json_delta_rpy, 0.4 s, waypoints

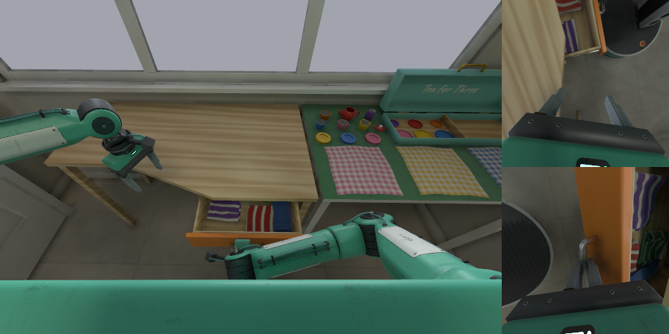R 325 24 659, 43 -2 -90, 90 1 43, 12. L 475 308 910, -6 -13 -99, -91 42 0, 79. Base. Head 0 52. Camera 128 1 1401, 61 0 -79, 0 -100 0

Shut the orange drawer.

{"right": {"position": {"x": 117.8, "y": 0.1, "z": 0.8}, "rotation": {"roll": -0.3, "pitch": -27.6, "yaw": 1.8}, "grip": 0.06}, "left": {"position": {"x": 0.4, "y": 0.2, "z": -0.4}}, "base": {"forward": 0.1, "left": 0.0, "turn_left": 0.0}}
